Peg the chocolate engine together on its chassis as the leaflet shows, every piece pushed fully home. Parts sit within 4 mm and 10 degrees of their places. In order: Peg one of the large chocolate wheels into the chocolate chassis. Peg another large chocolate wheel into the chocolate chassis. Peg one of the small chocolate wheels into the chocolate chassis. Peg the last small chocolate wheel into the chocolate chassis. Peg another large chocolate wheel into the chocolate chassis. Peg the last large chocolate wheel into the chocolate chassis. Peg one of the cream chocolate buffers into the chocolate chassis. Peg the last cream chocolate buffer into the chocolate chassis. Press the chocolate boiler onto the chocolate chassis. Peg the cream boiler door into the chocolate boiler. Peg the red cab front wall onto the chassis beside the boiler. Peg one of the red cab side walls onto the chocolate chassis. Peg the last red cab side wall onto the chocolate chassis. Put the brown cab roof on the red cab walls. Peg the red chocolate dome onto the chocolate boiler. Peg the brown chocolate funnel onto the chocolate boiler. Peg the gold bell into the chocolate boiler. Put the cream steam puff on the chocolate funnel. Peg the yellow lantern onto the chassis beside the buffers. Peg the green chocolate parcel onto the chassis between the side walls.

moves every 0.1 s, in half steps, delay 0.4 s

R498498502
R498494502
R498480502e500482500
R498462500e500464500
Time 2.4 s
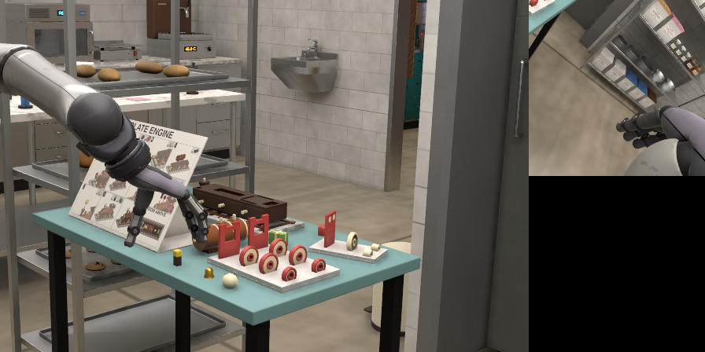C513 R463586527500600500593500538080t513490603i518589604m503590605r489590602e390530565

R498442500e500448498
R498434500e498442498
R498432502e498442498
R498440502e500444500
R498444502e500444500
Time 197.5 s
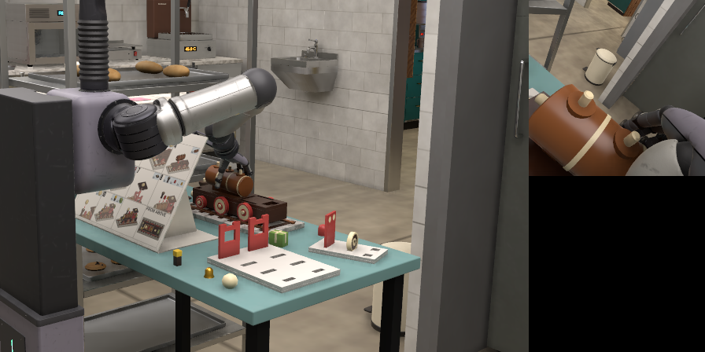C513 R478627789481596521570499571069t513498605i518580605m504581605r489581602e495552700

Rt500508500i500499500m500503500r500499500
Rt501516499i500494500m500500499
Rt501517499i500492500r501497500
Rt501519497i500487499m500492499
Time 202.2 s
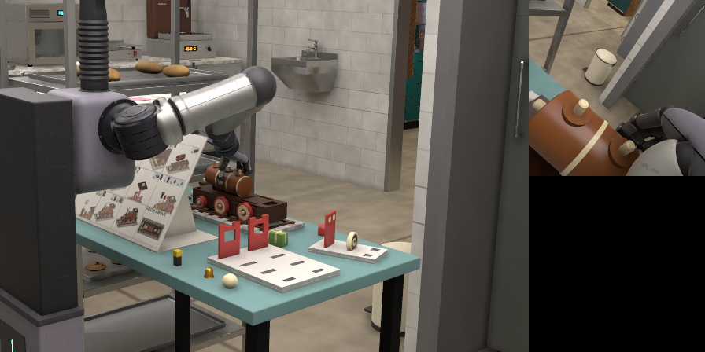C513 R478626790481596521570499571050t513509604i518571606m503571605r490572602e495551700

R496504499t500498500i500500501m500500501r500501500e504510499
R496500499t500497500i500501500m500502500r500502500e504506497
R498496498t500496500i500502500m500503500r500503500
R498494498t500495500i500503500m500504500r500504500
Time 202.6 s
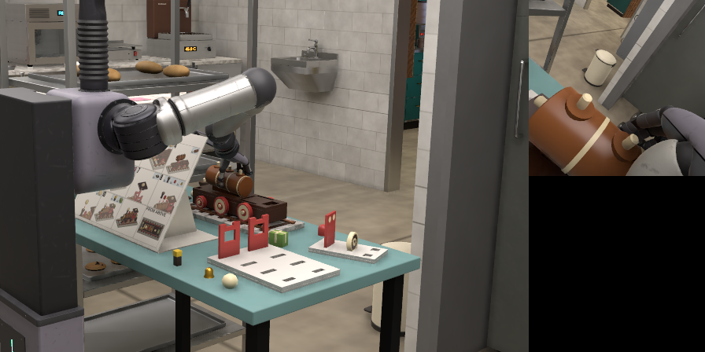C513 R478627790481596521570498571049t513510604i518572605m503572605r490572602e495552700

Rt500490500i500509500m500507500r500507500
Rt499492500
Ri500503500
hold
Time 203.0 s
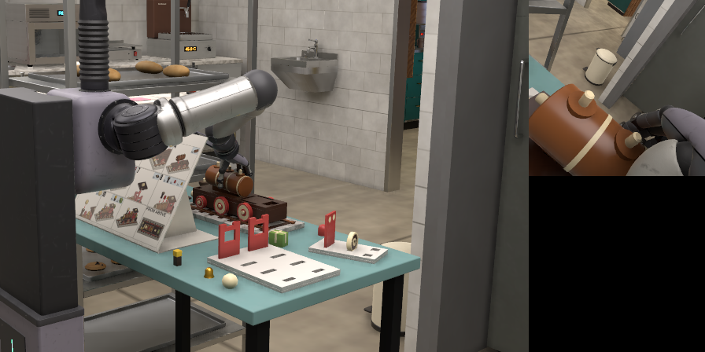C513 R478628789481596521570499571056t513506604i518575606m503575605r490575602e495553700

hold
R498492500t500501500
R498486500t500505500i499498500m500496500r500495500
Rt500513500i499490499m500488500r500488500
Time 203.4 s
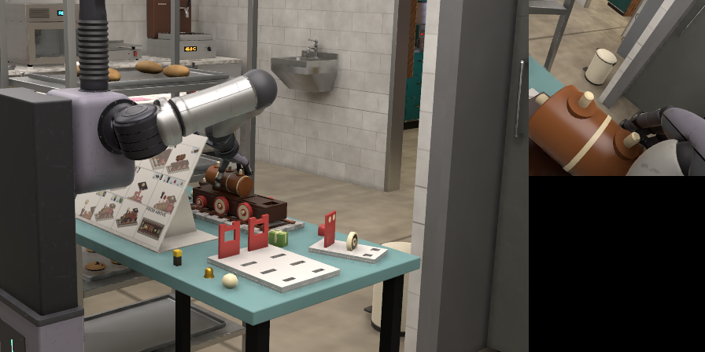C513 R478627789481596521570499571070t512498604i518581606m503580605r490580602e495553700

hold
Rt500505500i500491500m500495500r500494500
Rt500501500i501500500m500500499r500500501
Rt501509500i500497500m500498499r500499500
Rt501517499i500493500m500496500r500498500
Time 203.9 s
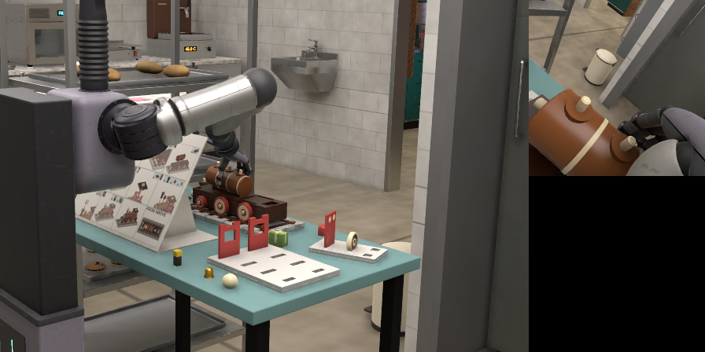C513 R478626790481596521570499571053t512507604i517573605m503572605r490572602e495552700

Rt501522497i500489499m500494499
Rm500493499r500497500
Ri500488499m500492499
Rr500496500
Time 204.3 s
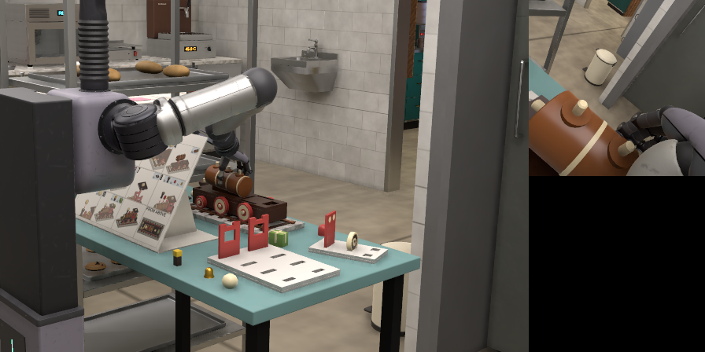C513 R478626789481596521570499571051t513508605i518572605m503572605r490572602e495552700

hold
hold
hold
hold
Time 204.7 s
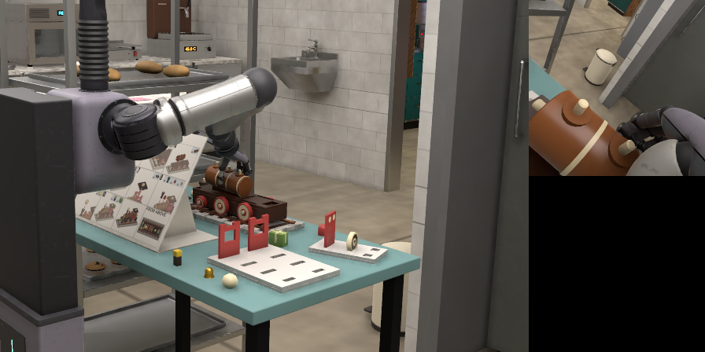C513 R478626790481596521570499571050t513509604i518571605m503571605r490572602e495552700

R502498500495500503500
R504496499491500508500
R504498499
R502498500495500503500
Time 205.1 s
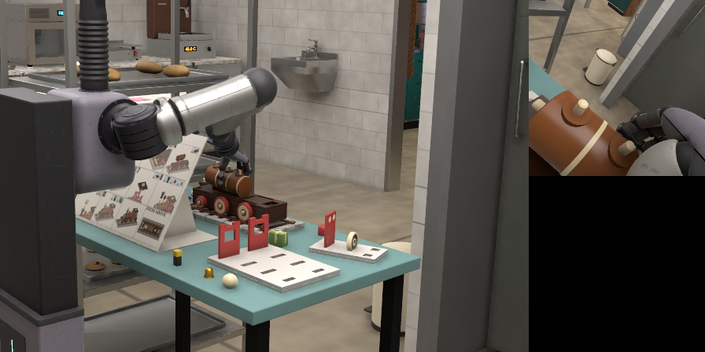C513 R478626790481596521570499571050t513509604i518571605m503571605r490571602e495552700

R500500500495500497500
R496500501493500495500
R495502503492500491500
R495502503492500491500
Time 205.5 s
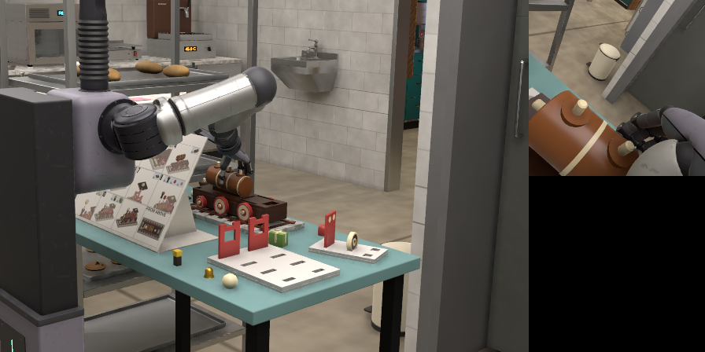C513 R479626789478596517570504571050t513509605i518571605m503571605r489571602e495551700

hold
R496498501497500496500
hold
hold
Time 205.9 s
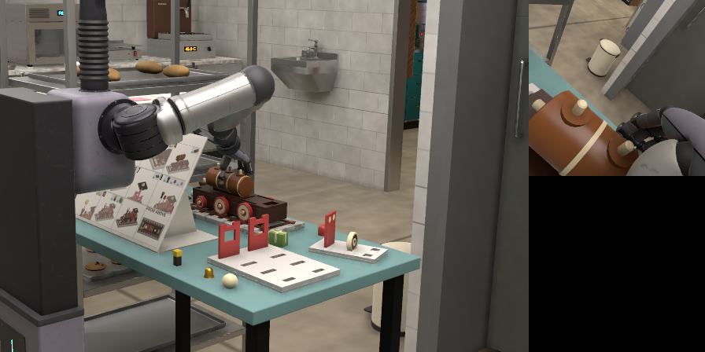C513 R478627790481597513570504571050t513509605i518571605m503571605r489571602e493551702

hold
R498500500498498500500
R498504500
hold
Rt500516498i499491499m501495499r500497500
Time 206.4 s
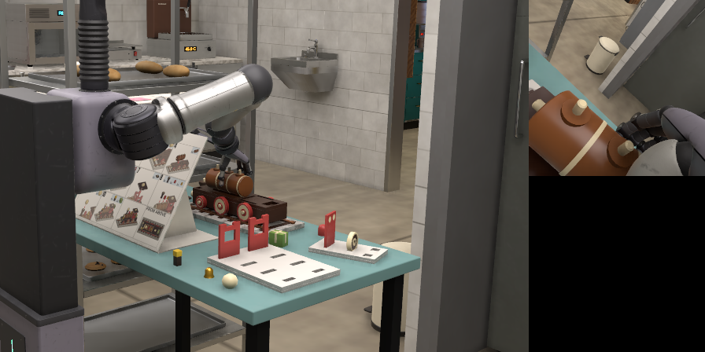C513 R478627790482598512570504571050t513509605i518571605m503571605r489571602e492550703

Rt500505500i500497500m500498500r500499500
Rt500499500i500501500m500501500r500501500
Rt500498500i500502500m500502500r500503500
R496498499t500497500i500503500m500503500r500504500
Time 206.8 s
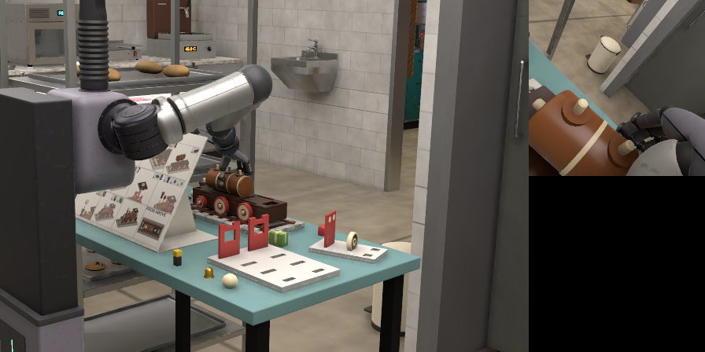C513 R478627790482598511570505572050t513508605i517571605m503571605r489571602e492551704

Rt500496500i500504500m500504500r500505500
Rt500492500i500508500m500508500r500507500
R498498500i500505500m500506500
Rm500503500
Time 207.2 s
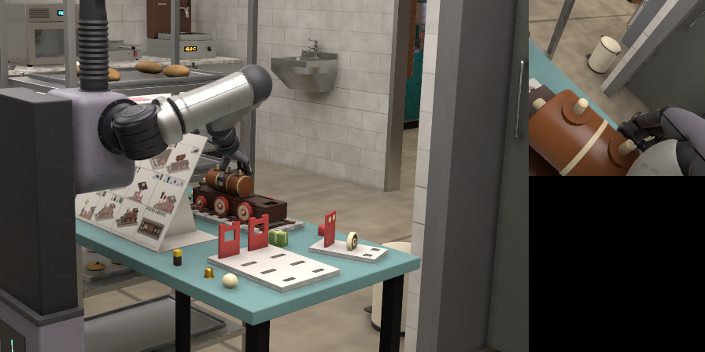C513 R478627790482598511570505572055t513506605i517574605m503573605r489574602e492551704

Rt500499500
hold
R498496500
R498478500
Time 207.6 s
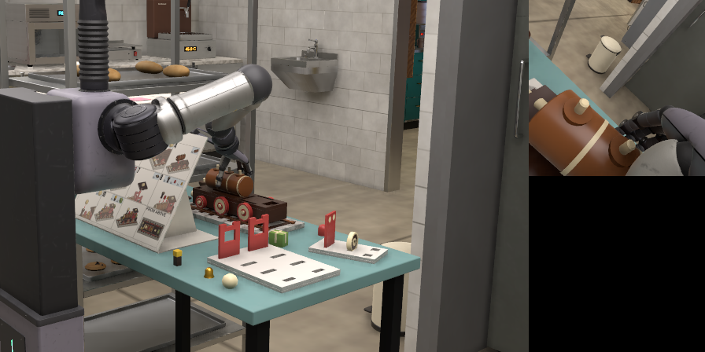C513 R478627790482598511570505572069t513498605i518580605m503580605r489581602e492550704

R502454498i500501500m500501500
R515424483498498498500
R535404464495496495500
R566412433494494491500e521458414
R593434407491492488500e530472390
R612462389489490486500e534488377
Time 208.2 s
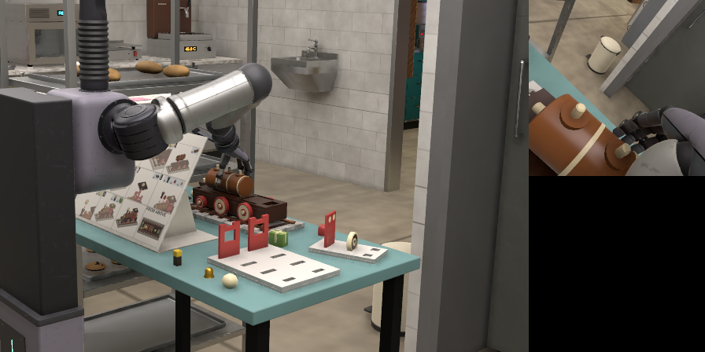C513 R479622789482598511570505572070t513498605i518581605m503581605r489581602e492547702

R620480379486488482500e529500375
R622490377486486480500e524508377
R622496377485486479500e516514380
R624498376485486479500e509520384
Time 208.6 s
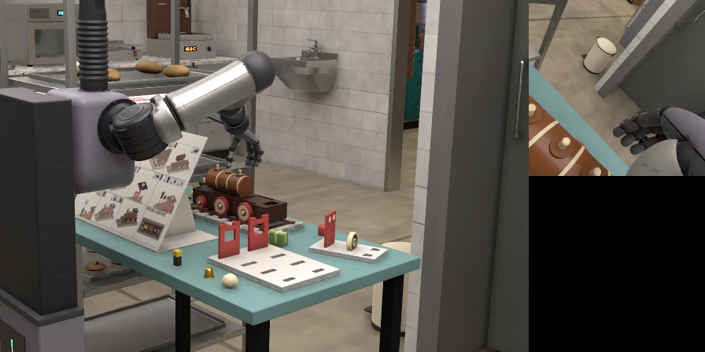C513 R490611779487599507568504574070t513498605i518581605m503581605r489581602e496542686

R624500376485486479500e504526389
R624500376485486479500e499532394
R624500376485486477500e493536399
R624506376487486476500
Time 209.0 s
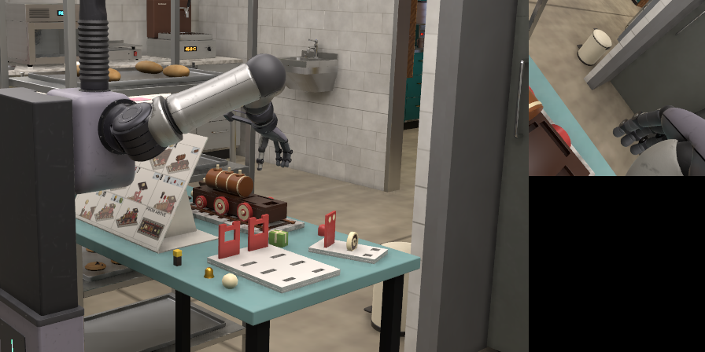C513 R510609759497600499562503578070t513498605i518581605m503581605r489581602e499543666

R620518379487486478500
R613546387490486480500
R602574399490488482500
R574596423492490483500
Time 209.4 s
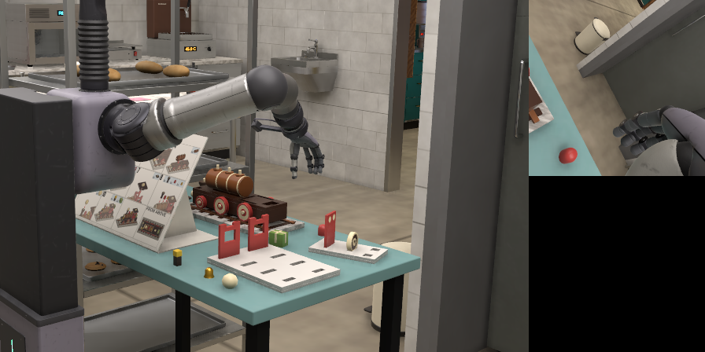C513 R531609739509599492556501583070t513498605i518581605m503581605r489581602e498549649

R547600449493494487500
R523588475496496491500
R510568490497498495500
R502542498
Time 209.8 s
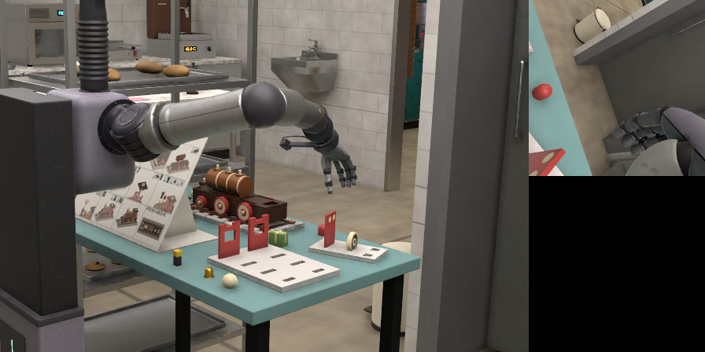C513 R549617721520597488550500587070t513498605i518581605m503581605r489581602e497556641

hold
hold
hold
hold
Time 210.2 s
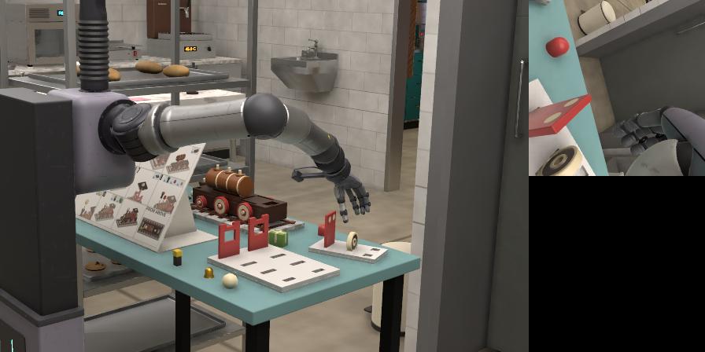C513 R554630716525596486548500588070t513498605i518581605m503581605r489581602e499559642

hold
hold
hold
R498498502
hold
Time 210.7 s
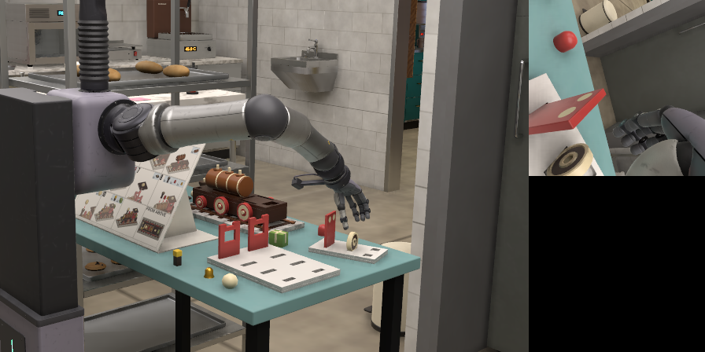C513 R554632716526596486548500588070t513498605i518581605m503581605r489581602e499559642

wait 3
Rt499499500i499501500m500495499r500499500
Rt500496500i498504500m500477493r500485498
Rt500494499i497506499m501461475r501462484
Rt500493499i496506499m502464463r502457463
Ri497504499r502472459
Rm501494485r501490474
Rm500498494
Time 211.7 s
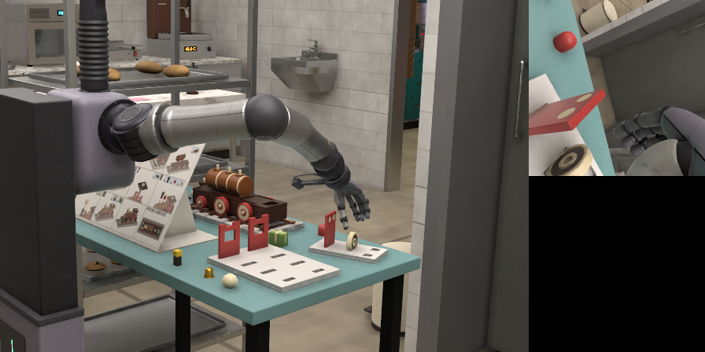C513 R554632716526596486548500588066t513495605i516584605m503565601r489570601e499559642

Rm500500495r500500495
R498502500t500508501i500496501
R498518500t500514501i500489501e502510500
R498536502500500498500t500508501i500489501e505516505
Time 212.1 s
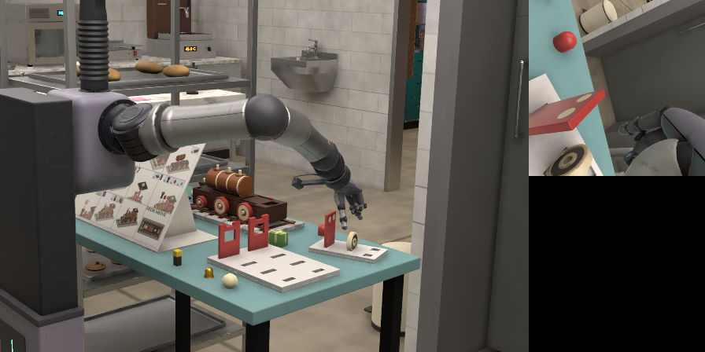C513 R554632716526596486548500588060t513490603i513589604m505536567r491533560e499559642

R498548502t500505500i500494500
R498550502t500505500i500494500
R496542503
R496532501t500502500i500497500
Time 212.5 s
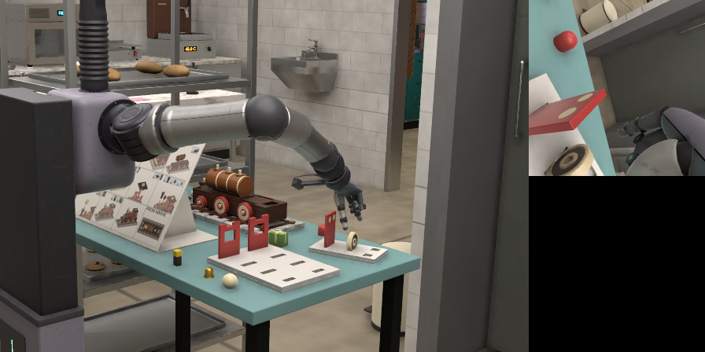C513 R554634716526596486548500588046t513500605i513581605m505537562r491534556e499561643

R498518500t500506500i500493500m500500499r500500498
Rt500501500i500497500m501500500r500500499
Ri500501500m500500501
Rt500502500i500496500m500500501r500500501
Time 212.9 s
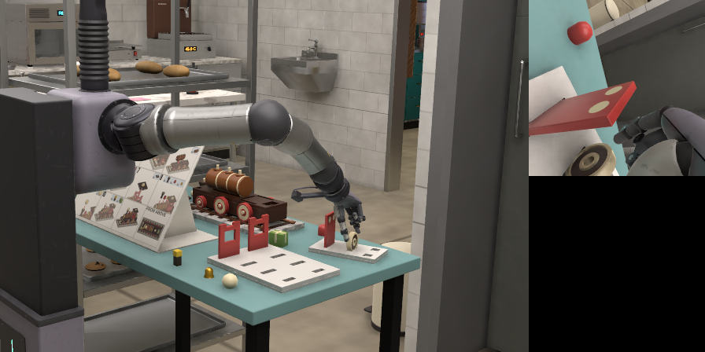C513 R554641716526595486548500588037t513505605i513573605m505537562r491534556e501563645

Rt500504500
hold
Rt500504500i500496500
Rt500502500i500497500m500500499
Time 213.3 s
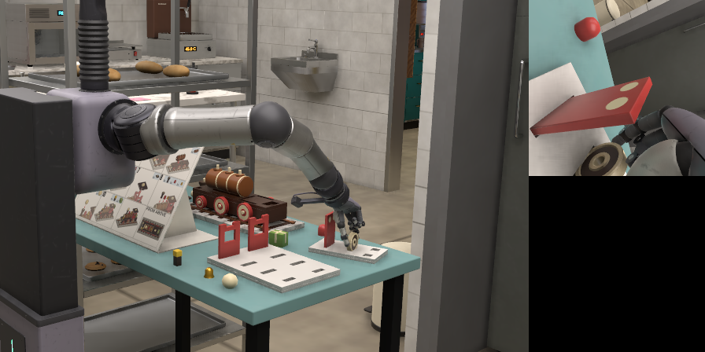C513 R554643716526595486548500588034t513507605i513570605m505537563r491534555e501563645

Rt500506499i500493499m500500498r500500499
Rt501510499i501489499m500500497r500500497
Rt500511499m500500497
Rt500513498i501488498m500500497
Ri501488498m500500497r500500498
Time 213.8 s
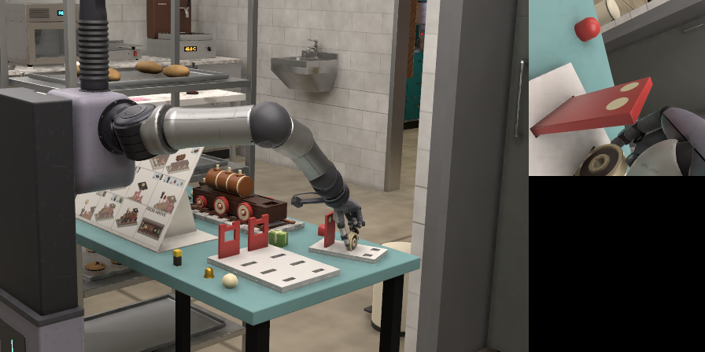C513 R554643716526595486548500588028t513510605i513566605m505537562r491534555e501563645

Rt501513499r500500498
Rm500500497r500500498
Rr500500498
hold
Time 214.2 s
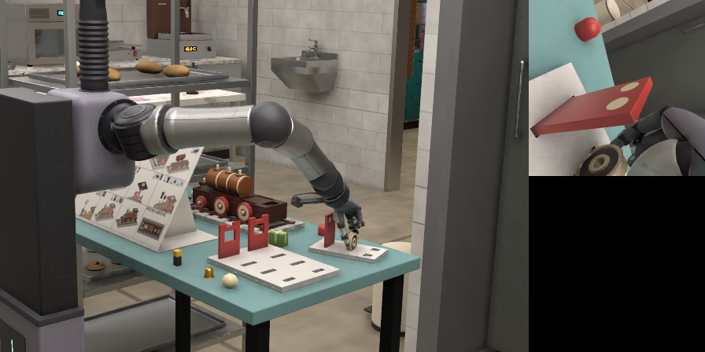C513 R554643716526595486548500588027t512511604i513565605m505537558r491534552e501563645

Rm500500498r500501498
hold
R498488500
R496474501500498500500m500501499r500501499
R496452501498494500500
R498428500498486500500
R498394500496474501500e481472467
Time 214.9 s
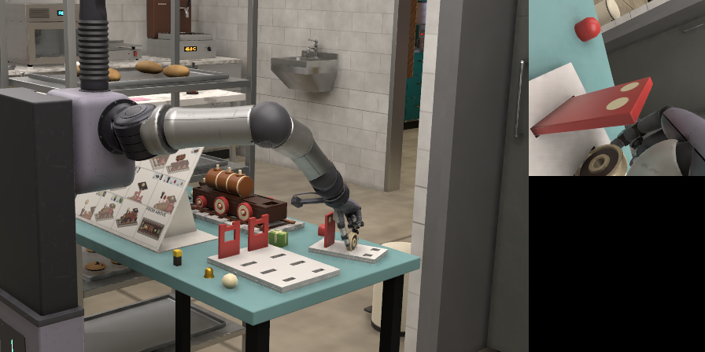C513 R554643716526595486548500588027t513511605i513565605m505537554r491535549e501563645

R496364503494460501500e481474467
R486344509491446504500e482476471
R472336522489436504500
R448346543488428502500
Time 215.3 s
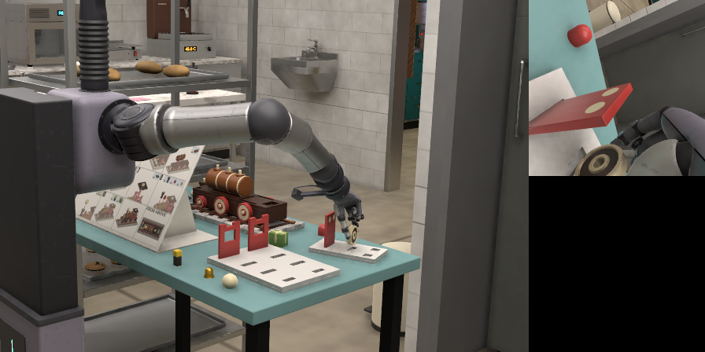C513 R554635716527595486544501590027t513511605i513565605m505538553r491535548e499560642

R424366567488422500500
R403400585487418499500
R392434598485416499500
R387464603485416497500
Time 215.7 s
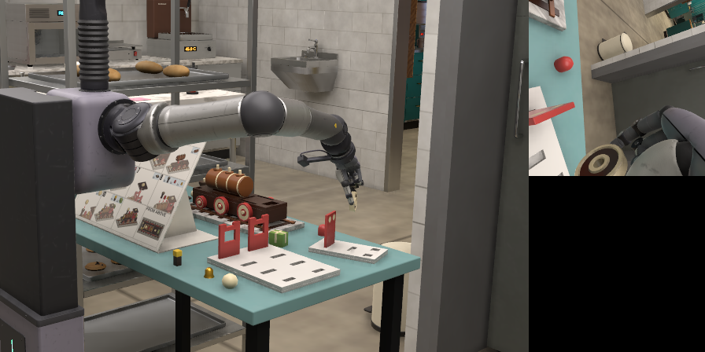C513 R552612718529595489517506598027t513511605i513565605m505538553r491535548e497555639

R385484604487416497500
R384494602489418494500e513484585
R386498599488418492500e513492591
R388500599490418492500e508492596
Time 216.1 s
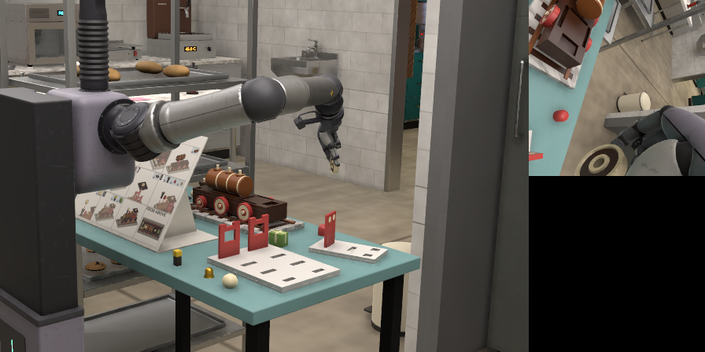C513 R538596731533594496473513595027t513511605i513565605m505538553r491535548e498548648

R389500596492418489500e503492604
R389500596494416489500
R389500596494416489500
R388500599496418489500
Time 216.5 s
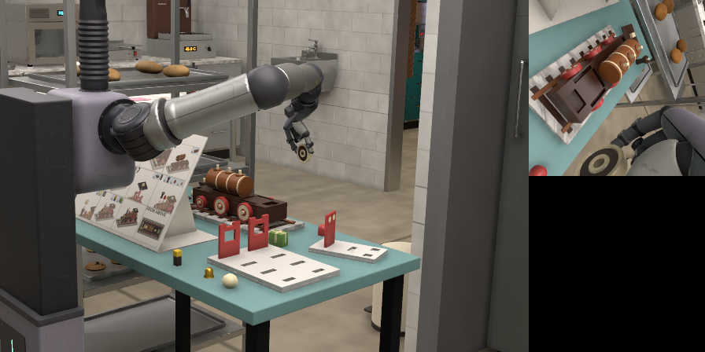C513 R520595748536593505435522573027t513511605i513565605m505538553r491535548e500546663

R386500599498418488500
R384500602499418486500
R383500604501418485500e453512626
R377502607501418487500e439520631
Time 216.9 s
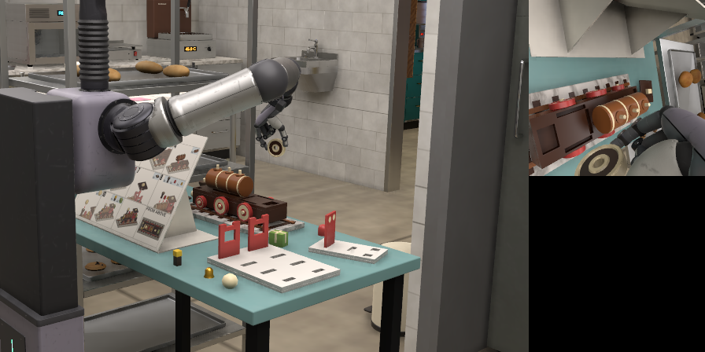C513 R503595764536591518411529535027t513511605i513565605m505538553r491535548e499545681

R374508612503420487500e425526632
R374524612506422489500e413534630
R381548604506426489500e408548619
R410588578508434490500
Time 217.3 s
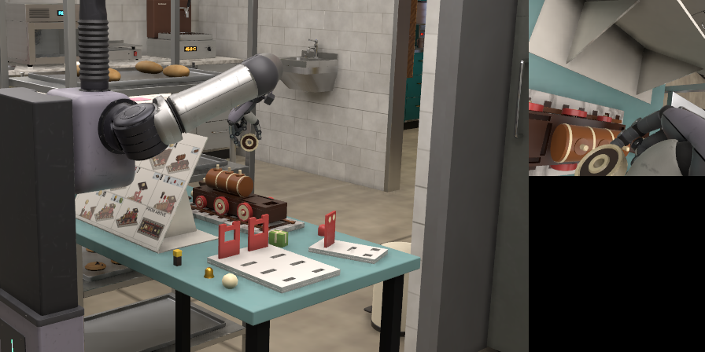C513 R485595781531589533407536492027t513511605i513565605m505538553r491535548e492546701

R443620551507442493500
R473628528507456494500
R491616518505470497500
R499590513504484497500
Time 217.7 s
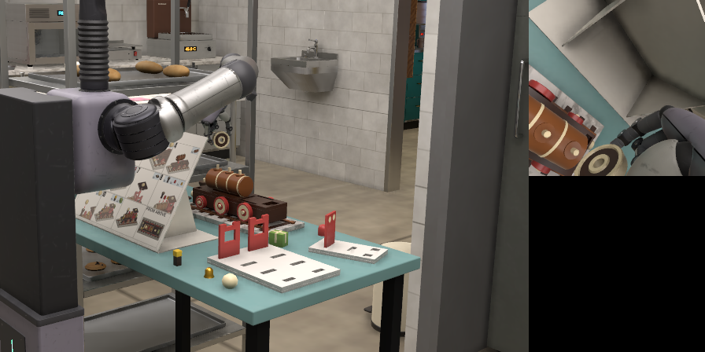C513 R466600799520587546421542455027t513511605i513565605m505538553r491535548e478553721

R500566510502492498500
R500538508
R499518504
hold
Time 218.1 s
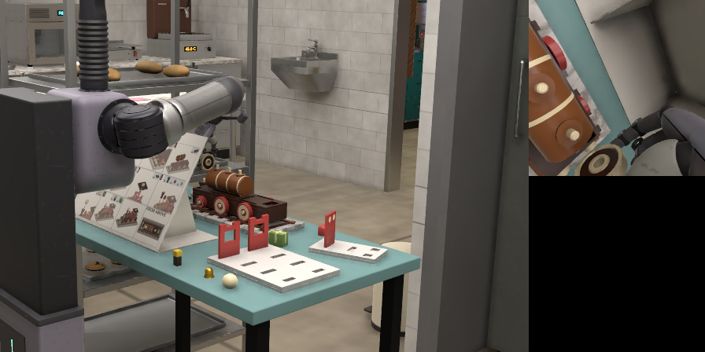C513 R461619805510585552435545439027t513511605i513565605m505538553r491535548e475563726

hold
hold
hold
hold
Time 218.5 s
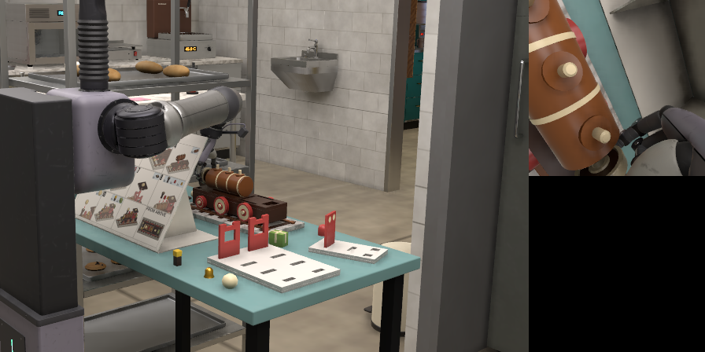C513 R461626806510585552437546438027t513511605i513565605m505538553r491535548e473566728

hold
R499500496
hold
hold
R498498498
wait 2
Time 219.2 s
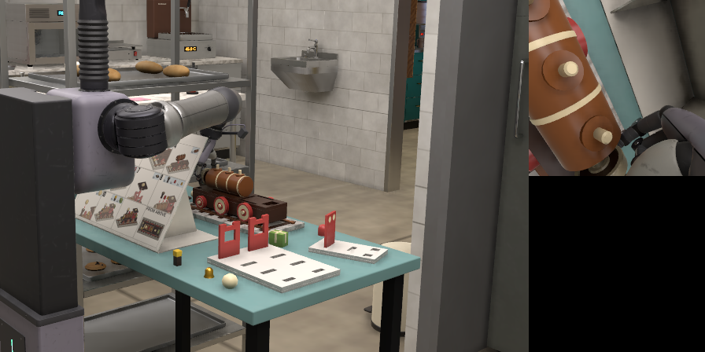C513 R461626806510585552437546438027t513511605i513565605m505538553r491535548e474566727

R497498496502498502500
R497496495502496502500
R499496494502496502500
R501496494
R501498494t500512498r500501499
R503498493
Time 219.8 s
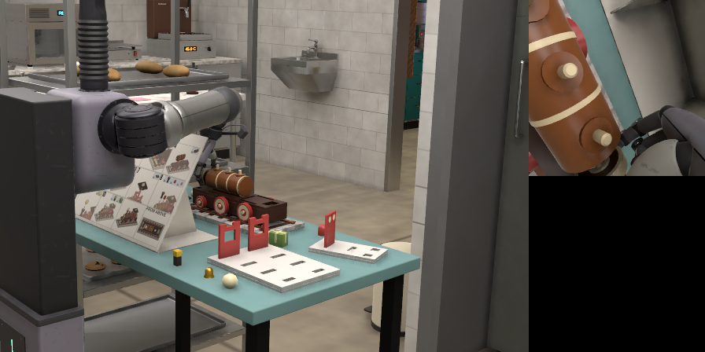C513 R461626806509584553437546438027t513511605i513565605m505538553r491535548e474566727

R505498493
R508498490
hold
hold
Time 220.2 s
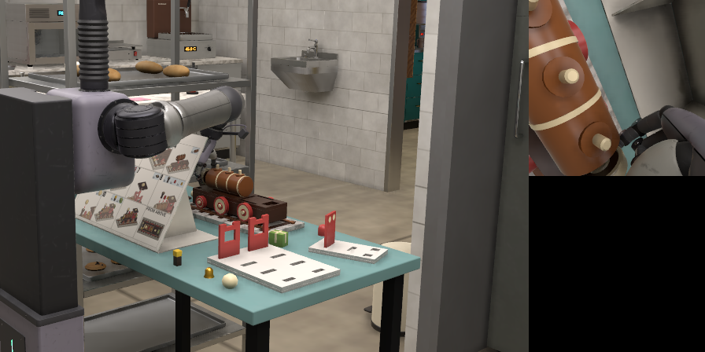C513 R461626805508584554437546437027t512511604i513565605m505538553r491536547e476565726

hold
hold
hold
R501498496
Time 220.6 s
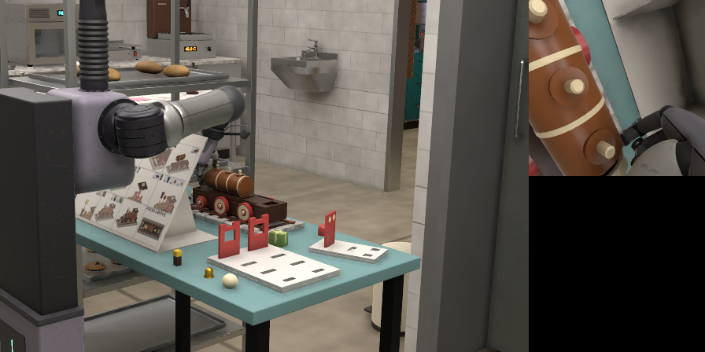C513 R462626804508584554437546437027t512511604i513565605m505538553r491536547e477565725

R503498493
R508498488
R511498485
R510498488
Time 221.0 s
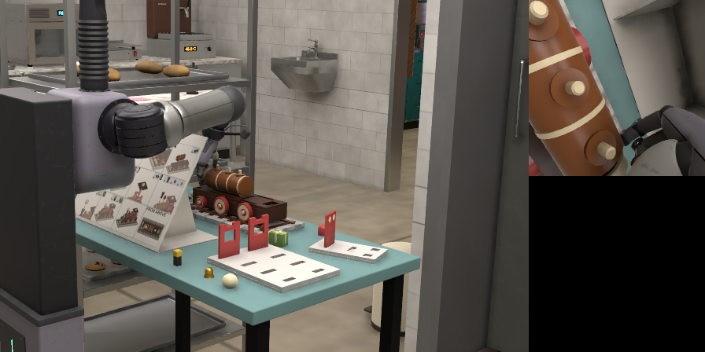C513 R463626804508584554437546437027t512511604i513565605m505538553r491536547e477565725

Rt501509499i501491499
Rt500503500i500497500
Rt500499500i500501500
R500498498t500498500i500502500
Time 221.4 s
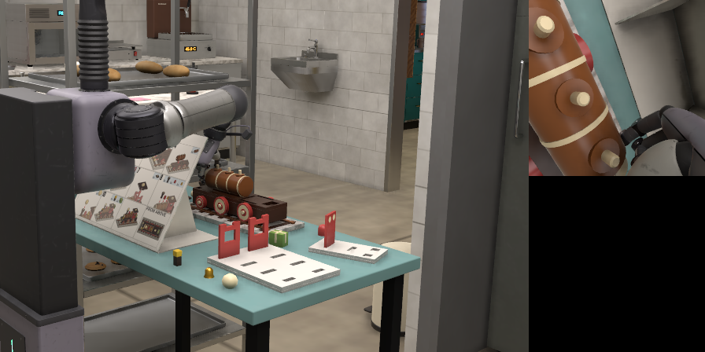C513 R464626802508584554437546437027t512511604i512565605m505538553r491536547e479564723

R498498500t501497500i501503500
Rt501496500i501504500
Rt501494500i500507500m500499504r500499504
Rt501497500i500507500m500499506r500498505
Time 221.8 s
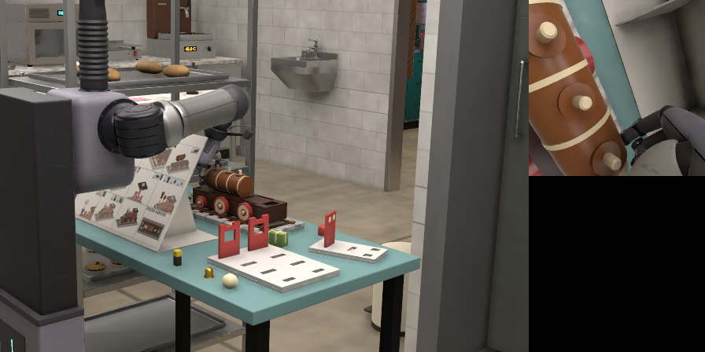C513 R464626802508584554437546437030t511509604i512567605m505538553r491536547e479564723

Ri500503500m500499506r500498506
Rm500500505r500499504
Rr500499503
Ri500499500m500500502r500500502
